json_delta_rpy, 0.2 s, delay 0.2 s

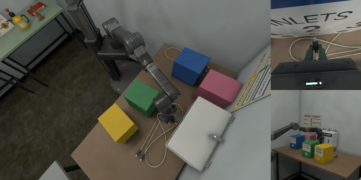R 574 -669 124, 30 -18 -94, -50 -87 1, 16. Base. Camera 508 -836 946, -21 39 -90, 97 15 -17

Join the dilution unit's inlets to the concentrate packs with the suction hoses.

{"arm": {"position": {"x": 2.6, "y": -1.0, "z": -0.5}, "grip": 0.00}}
